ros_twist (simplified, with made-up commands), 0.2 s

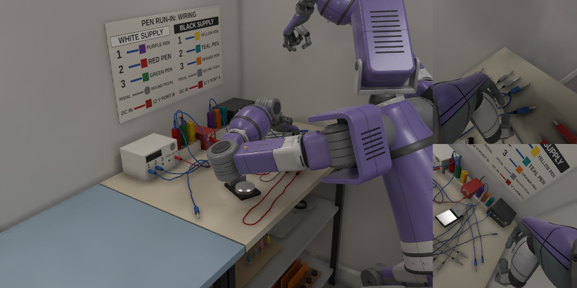R 598 -147 1158, -22 -27 -94, 90 30 -30, 13, tips 17 27 106, 18 67 107, 6 43 74, -10 40 66. L 465 7 834, -7 -2 -100, -25 97 0, 10, tips 17 -29 106, 18 -65 108, 6 -43 74, -10 -40 66. Base. Camera -523 930 1456, 78 -48 -40, -54 -84 -5

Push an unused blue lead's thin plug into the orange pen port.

right_twist: {linear: {x: 0.000, y: 0.000, z: 0.000}, angular: {x: 0.00, y: 0.00, z: 0.00}}
right_gripper: {position: 0.013}
right_thumb: {thumb_x: 0.000, thumb_y: 0.000, thumb_z: 0.000}
right_index: {index_x: 0.000, index_y: 0.000, index_z: 0.000}
right_middle: {middle_x: 0.000, middle_y: 0.000, middle_z: 0.000}
right_ring: {ring_x: 0.000, ring_y: 0.000, ring_z: 0.000}
left_twist: {linear: {x: -0.050, y: -0.019, z: -0.040}, angular: {x: 0.00, y: 0.00, z: -0.53}}
left_gripper: {position: 0.011}
left_thumb: {thumb_x: 0.000, thumb_y: 0.005, thumb_z: 0.000}
left_index: {index_x: 0.000, index_y: 0.000, index_z: 0.000}
left_middle: {middle_x: 0.000, middle_y: 0.000, middle_z: 0.000}
left_ring: {ring_x: 0.000, ring_y: 0.000, ring_z: 0.000}
cmd_vel: {linear: {x: 0.000, y: 0.000}, angular: {z: 0.00}}
